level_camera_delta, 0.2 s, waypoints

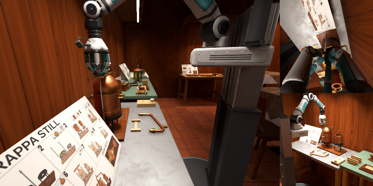R -193 62 601, 1 100 0, -25 0 97, 12, tips 0 -20 147, 14 -1 145, 8 7 144, 1 11 143, -16 0 146. Base. Camera 425, 0 26 96, 100 2 0

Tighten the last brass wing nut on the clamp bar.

R497498499500501501501t500499500i500500499m500500499r498500500l500499499 B500500500
